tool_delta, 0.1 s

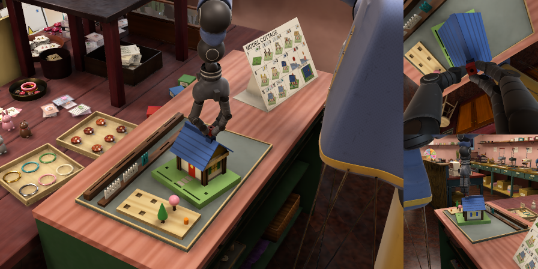R 28 879 1317, 1 100 1, 93 -1 37, 7, tips 0 -18 176, 15 17 178, -15 7 177. Camera 1107, 0 57 82, 100 0 0

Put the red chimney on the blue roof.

R500500505500500500493t500509496i500488495m500497499
